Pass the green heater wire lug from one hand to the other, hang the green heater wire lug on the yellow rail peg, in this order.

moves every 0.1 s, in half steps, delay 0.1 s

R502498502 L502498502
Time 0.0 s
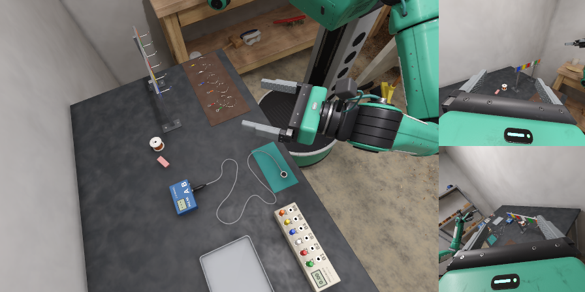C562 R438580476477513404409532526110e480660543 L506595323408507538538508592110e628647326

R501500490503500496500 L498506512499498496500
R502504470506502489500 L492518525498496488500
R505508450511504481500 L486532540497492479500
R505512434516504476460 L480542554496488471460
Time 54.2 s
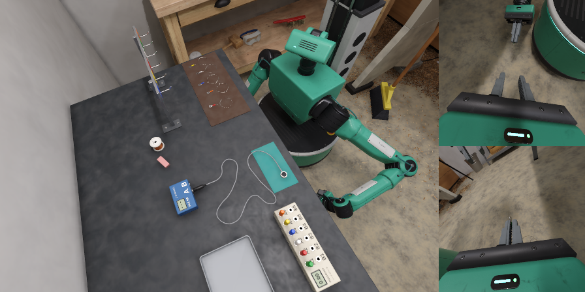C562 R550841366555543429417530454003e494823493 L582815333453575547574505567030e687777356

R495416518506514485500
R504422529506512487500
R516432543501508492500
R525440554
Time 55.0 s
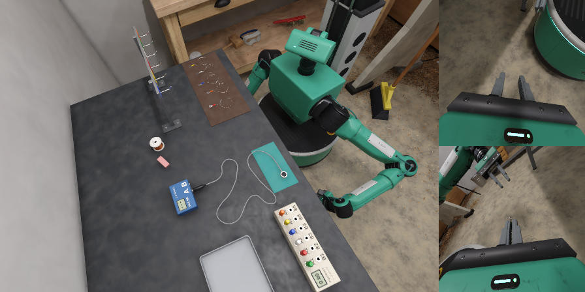C562 R556813384552539424416539462003e497827504 L582815333453575547574505567030e687777356

R518480531
R509488520498498500500
R505494509
hold
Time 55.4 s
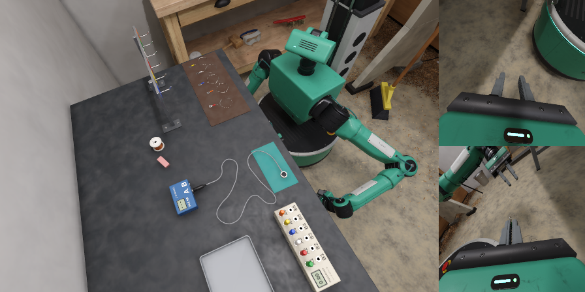C562 R559810390553538424416538460003e498828508 L582815333453575547574505567030e687777356

hold
R500498500
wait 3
R500494500 L500492500
R500486500e500488500 L500486500e500490500
R500480502e500478502 L500480502e500480502
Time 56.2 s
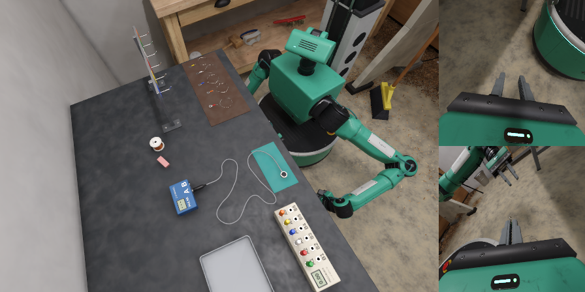C562 R560809389553538424417538460003e498828508 L582814333453575547574505567030e687777356

R500474502e500472502 L500474502e500474502
R500470502e500470500 L502468500e500470500
R500462500e500464500 L500462500e500464500
R500456500e500458498 L500456502e500458500
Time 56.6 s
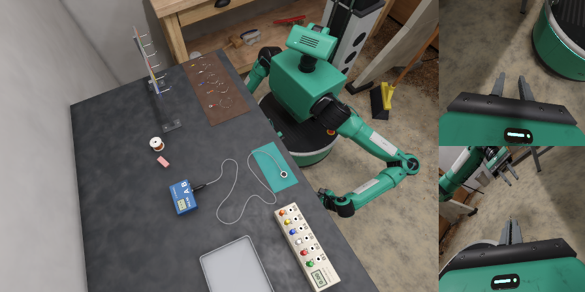C562 R560804389553538424417538460003e498822508 L582809333453575547574505567030e687771356

R500450500e498456498 L500450502e500456500
R500446502e499456496 L500446500e500454498
R500450502e499456496 L500450500e500454498
R502454502e500458498 L502454502e500456500
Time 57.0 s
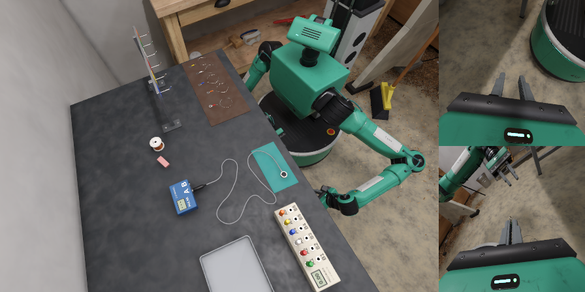C562 R559793389553538424417538460003e497813508 L582799333453575546574505567030e687762356

R502458500e500460500 L500456502e500458500
R500458500e500460500 L500456500e500460500
R500458502e500460500 L500456500e500460500
R500456502e500460500 L500456502e500460500
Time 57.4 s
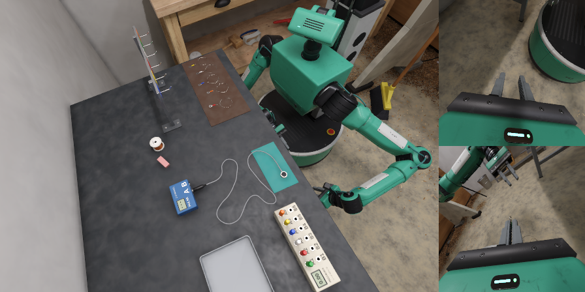C562 R560785389553538424416538460003e497803507 L582790333453575547574505567030e687752355

R500458502e500458500 L500458502e500458500
R500458500e500458500 L500458500e500458500
R500456500e500458498 L502456500e500458500
R502456502e500458500 L502456502e500458500
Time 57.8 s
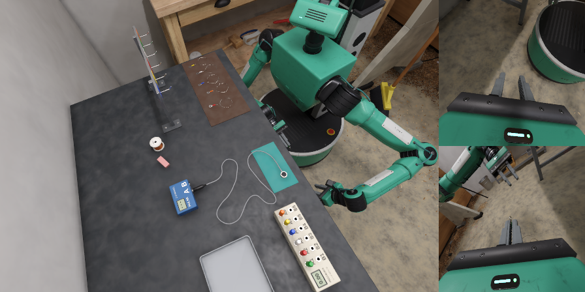C562 R559775389553538424416538460003e497794507 L582780333453575547574505567030e687743355

R502456502e500458500 L500456502e500458500
R500458502e500458500 L500456502e500458500
R500458502e500458500 L500458500e500458500
R500456502e500458498 L500456500e500458500
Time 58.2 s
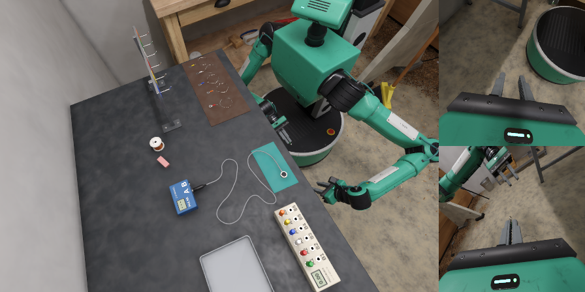C562 R560767389553538424416538460003e497785507 L582772333453575547574505567030e687734356

R500456500e500458498 L500456502e500458500
R500458500e500458500 L500456502e500458500
R502456502e500458500 L500456502e500458500
R502456502e500458500 L502456502e500458500
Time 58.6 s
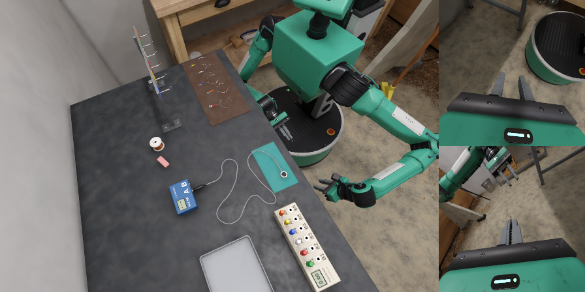C562 R559756389553538424417538460003e497776507 L582762333453575547574505567030e687725355

R500454502e500458498 L502454502e500456500
R500458502e500458500 L500456500e500458500
R500456502e500458500 L500454500e498458498
R500458500e500458500 L500458502e500458500
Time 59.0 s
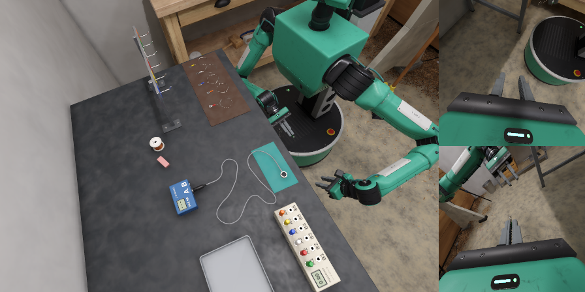C562 R560747389553538424417538460003e497767507 L582752332453575547574505567030e687716356

R502456500e500458498 L500458502e500458500
R502456502e500458500 L500456502e500458500
R500456502e500458500 L502454502e500458500
R500458502e500458500 L502456502e500458500
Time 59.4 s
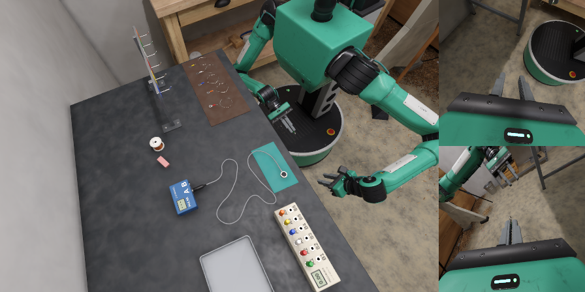C562 R560738389553538424416538460003e497757507 L582743332453575547574505567030e687706355

R500456502e500458498 L500456502e500458500
R500458502e500458500 L500458500e500458498
R502458502e500458500 L500456502e500458500
R502456502e500458498 L502456502e500458500
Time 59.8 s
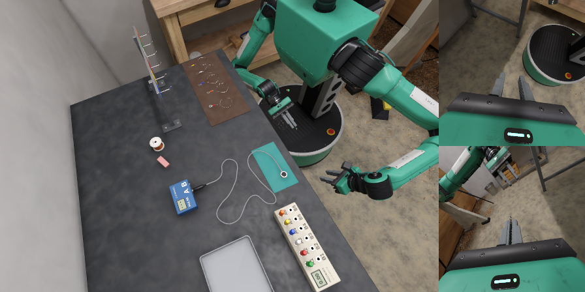C562 R559729389553538424417538460003e497748507 L582734332453575547574506567030e687697355

R500454502e500458498 L502454502e500458500
R500458502e500458500 L500456502e500458500
R500458502e500458500 L500456502e498458498
R500460502e500458500 L500460502e500460500
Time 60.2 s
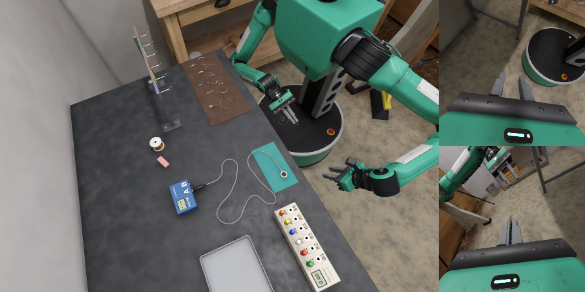C562 R560719389553538424417538460003e497739508 L582725333453575547574505567030e687688356

R502462502e500458502 L500464502e500460500
R502470502e501460504 L500468500e500462500
R500476502e502472502 L502476500e500472500
R500482500e500484500 L502482502e500484500
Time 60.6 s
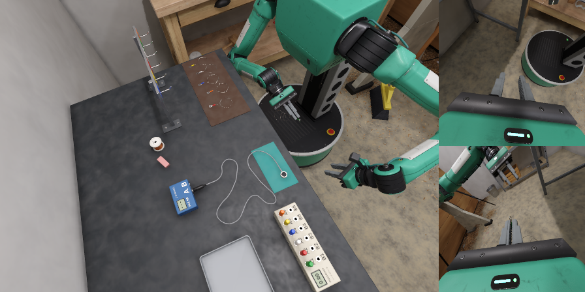C562 R560712389553538424416538460003e497730508 L582717332453575547574506567030e687679356

R500488500e500492498 Le500492500
Re500496498 L500494502
hold
hold
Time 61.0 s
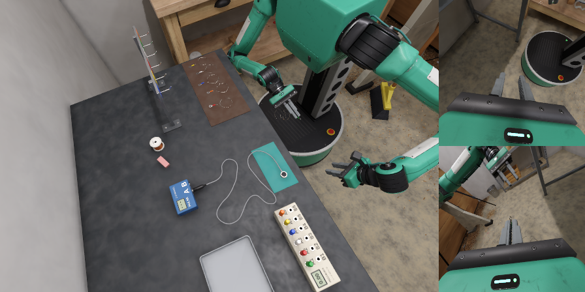C562 R559710389553538424416538460003e498727508 L582715332453575547574505567030e687677356

L502494502
R502490502 L502488502
R502482502e498484498 L500480502e500484500
R500472502e500470500 L500472502e498472500
R499464504e500462502 L500464502e500462500
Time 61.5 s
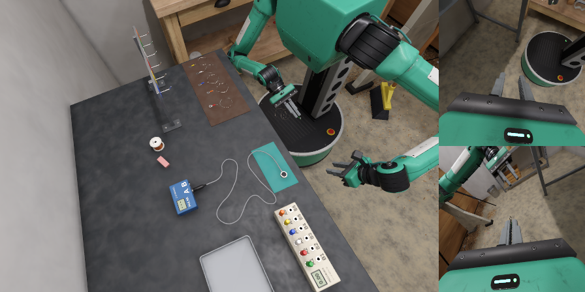C562 R560709389553538424417538460003e498726508 L582714332453575547574505567030e687676356

R500456502e500460498 L502456502e500460498
R500448502e499458494 L500448502e500456498
R502448502e499458494 L500448502e500456498
R502452502e499458496 L500452502e500458498
